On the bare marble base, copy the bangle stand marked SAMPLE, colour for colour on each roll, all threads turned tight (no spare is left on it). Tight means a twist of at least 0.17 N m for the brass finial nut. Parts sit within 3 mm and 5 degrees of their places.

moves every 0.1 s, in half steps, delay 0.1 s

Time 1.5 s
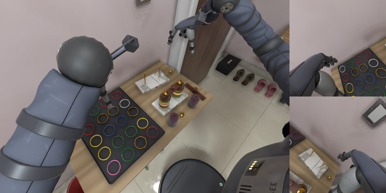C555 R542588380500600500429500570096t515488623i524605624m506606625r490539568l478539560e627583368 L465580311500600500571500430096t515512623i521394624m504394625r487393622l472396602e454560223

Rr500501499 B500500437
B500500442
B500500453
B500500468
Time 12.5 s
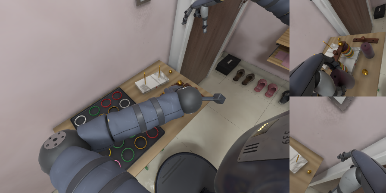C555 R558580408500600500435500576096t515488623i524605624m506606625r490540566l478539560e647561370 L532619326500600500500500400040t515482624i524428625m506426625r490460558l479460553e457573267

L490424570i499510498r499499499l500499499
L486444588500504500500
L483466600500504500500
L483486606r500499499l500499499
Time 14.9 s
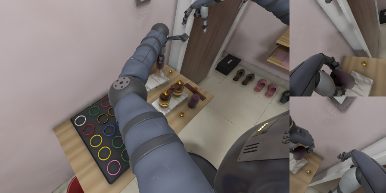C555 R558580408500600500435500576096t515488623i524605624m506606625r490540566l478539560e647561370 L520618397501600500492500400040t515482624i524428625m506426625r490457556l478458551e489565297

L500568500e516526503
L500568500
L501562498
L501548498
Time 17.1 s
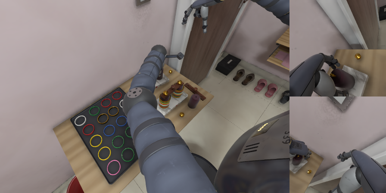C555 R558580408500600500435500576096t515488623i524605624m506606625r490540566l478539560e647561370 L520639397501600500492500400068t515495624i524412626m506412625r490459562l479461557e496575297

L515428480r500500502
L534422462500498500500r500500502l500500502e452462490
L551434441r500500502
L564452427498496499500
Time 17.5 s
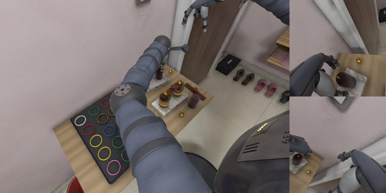C555 R558581408500600500435500576096t515488623i524605624m506606625r490540566l478539560e647561370 L522627394501600501493501400068t515495624i523412626m506412625r490459564l478461558e488569295

L570470419498496499500r500501501
L573480416497496501500e485494494
L576492415497496501500e494496498
L576500415498496499500e504504502
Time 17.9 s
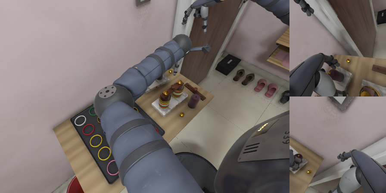C555 R558581408500600500435500576096t515488623i524605624m506606625r490540566l478539560e647561369 L538617376500600501496501400068t515495624i523412626m506412625r490460566l478461560e481567292

L573514416498496499500
L572528420e523542501
L567548426499498502500e531570494
L558562436500496500500e538592483
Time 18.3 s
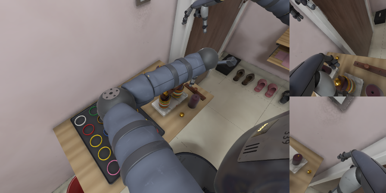C555 R558580408500600500435500576096t515488623i524605624m506606625r490540566l478539560e647561370 L554619358500600500499500400068t515495624i523412626m506412625r490460566l478461560e483571292

L541556455e534588476
L525544472e527566477
L511524485e514534487
hold
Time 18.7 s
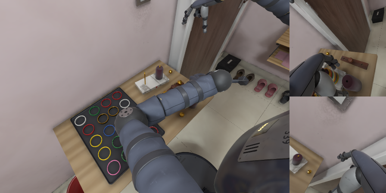C555 R558580408500600500435500576096t515488623i524605624m506606625r490540566l478539560e647561370 L563631348500600501501501400068t515495624i523412626m506412625r490460566l478461560e490589288

hold
hold
L500512500e504510495
L500524500e510526487
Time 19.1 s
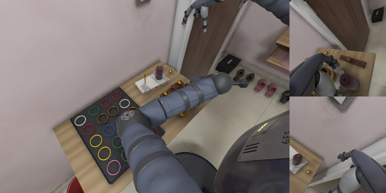C555 R558580408500600500435500576096t515488623i524605624m506606625r490540566l478539560e647561370 L564632347500600501501501400068t515495624i523412626m506412625r490460566l478461560e490590287

L500532500e514536482
L500534500e512532483
L500536500e512532481
L500532500500500500500e516534478
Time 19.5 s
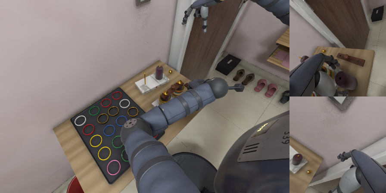C555 R558580408500600500435500576096t515488623i524605624m506606625r490540566l478539560e647561370 L564638347500600500501500400068t515495624i523412626m506412625r490460566l478461560e492596284

L500526500e512526483
L501518498
L501510498
hold
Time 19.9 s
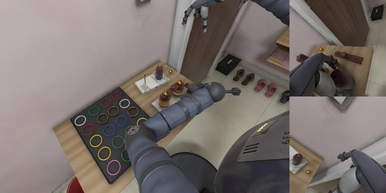C555 R558580408500600500435500576096t515488623i524605624m506606625r490540566l478539560e647561370 L564644347500600500501500400068t515495624i523412626m506412625r490460566l478461560e494602280

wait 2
Lt500491500i500508500m500508500
Lt500488500i500511500m500512500
Lt500488500i500511500m500512500
Lt500489500i500512500m500512500
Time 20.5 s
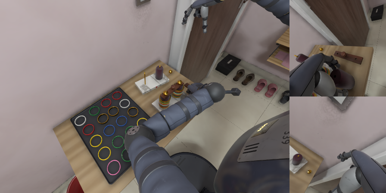C555 R558580408500600500435500576096t515488623i524605624m506606625r490540566l478539560e647561370 L564644347500600500501500400055t515489624i523418626m506418625r490460566l478461560e494602280

Lt500491500i500505500m500505500
Lt499503500i500506500m500501500
Lt500497499i500502499m500503499
Lt500488498i500506499m500507498r500499498l501500498
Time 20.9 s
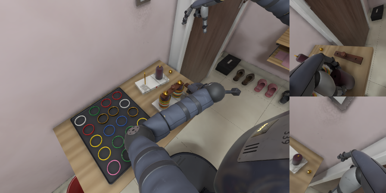C555 R558580408500600500435500576096t515488623i524605624m506606625r490540566l478539560e647561370 L564644347500600500501500400042t515483625i524426626m506425626r490460566l478461560e494602280

Lt502478496i499508498m500510497r500500497
Lt502478495i499509498m500510497l501500497
L500488500t502477495i499511498m500512497r500500497
L500464500i499512498m499513496r500500497l501500497
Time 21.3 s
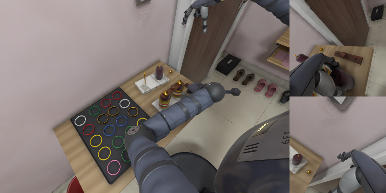C555 R558580408500600500435500576096t515488623i524605624m506606625r490540566l478539560e647561370 L564644347500600500501500400040t516482624i524428625m506427625r490460564l479461558e494602280

L495440502500498500500r500500497
L486422507r500500497l500500498
L480410511m500512496r500500497l500500498e478444532
L475400513e463408545
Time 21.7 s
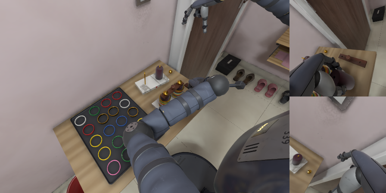C555 R558580408500600500435500576096t515488623i524605624m506606625r490540566l478539560e647561370 L563635348500600500502500400039t516482624i524429626m506427625r490460561l479461555e493598283

L466398518500498500500i498510498r500499498l500499498e455386544
L457402523500496500500e453378532
L443414532498496499500e450378515
L426432540498494499500r499499499l500499499e450388500
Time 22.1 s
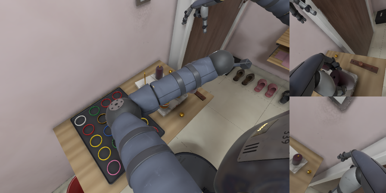C555 R558580408500600500435500576096t515488623i524605624m506606625r490540566l478539560e647561370 L555611352500600501503501400039t516482624i524429626m506427625r491459558l479460552e484575291

L415454546500492500500e455424487
L406474551500492500500
L404492552500494500500t501478495r500499499l500499499
L401504553500494500500
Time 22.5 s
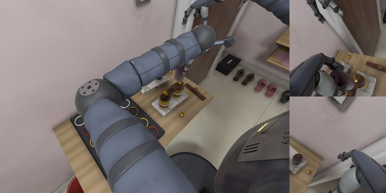C555 R558580408500600500435500576096t515488623i524605624m506606625r490540566l478539560e647561370 L538600362500600500508500400039t516482624i524429626m506427625r490459557l478459552e474559289

L404514552500492500500
L406520551502492501500e486504487
L406526551502492501500e491502492
L407530549502492501500
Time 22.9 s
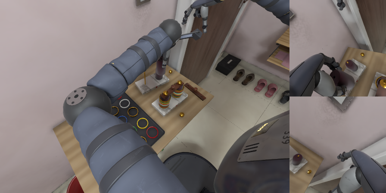C555 R558580408500600500435500576096t515488623i524605624m506606625r490540566l478539560e647561370 L519602372500600499513499401039t516482624i524429626m506427625r490458556l478458551e470560285

L421530542500494500500
L444526530500496500500
L469516517
L489506506
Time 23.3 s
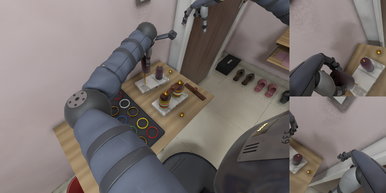C555 R558581408500600500435500576096t515488623i524605624m506606625r490540566l478539560e647561370 L499609383500600499518499402039t516482624i524429626m506427625r490458556l478458551e470562285

hold
hold
hold
L502512501502500501500
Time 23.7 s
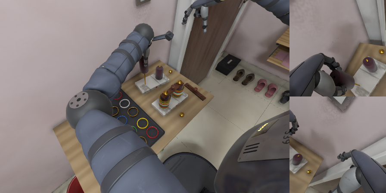C555 R558580408500600500435500576096t515488623i524605624m506606625r490540566l478539560e647561370 L498610384500600500518500402039t516482624i524429626m506427625r490458556l478458551e470562285

L502522501
L502526501
L502528501
L500540500
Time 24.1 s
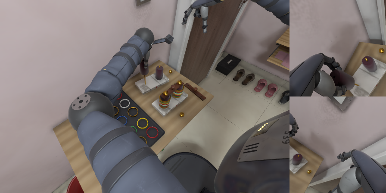C555 R558580408500600500435500576096t515488623i524605624m506606625r490540566l478539560e647561370 L498613384500600500518500402039t516482624i524429626m506427625r490458556l478458551e470565285

L498556499
L500566500e511530500
L500568500e513530501
L498564499e512528498
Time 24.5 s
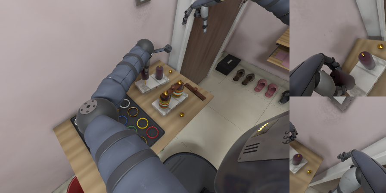C555 R558580408500600500435500576096t515488623i524605624m506606625r490540566l478539560e647561370 L498625384500600500518500402039t516482624i524429626m506427625r490458556l478458551e472570285

L498556499t499478495r500499500
L498542499
L498526499
L498512499
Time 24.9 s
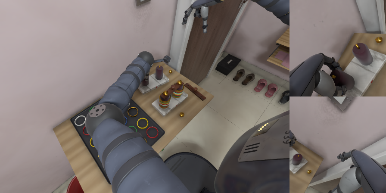C555 R558580408500600500435500576096t515488623i524605624m506606625r490540566l478539560e647561369 L498637384500600500518500402039t516482624i524429626m506427625r490457556l478458551e475576285

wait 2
L497502501
hold
Lt500483497i499507498m500509498
Lt500494499i500502499m500503499
Lt500501500i500499500m500499500
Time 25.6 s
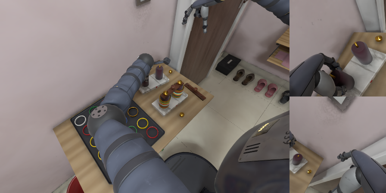C555 R558580408500600500435500576096t515488623i524605624m506606625r490540566l478539560e647561369 L498639384500600501518501402040t516483624i524429625m506427625r490457556l478458551e475577285

Lt500502500i500498500m500498500
Lt500503500i500496500m500496500
Lt500503500i500495500m500496500
Lt499511500i500486500m500489500r500502504l501502502
Lt499508500m500490500r500501504l500501503
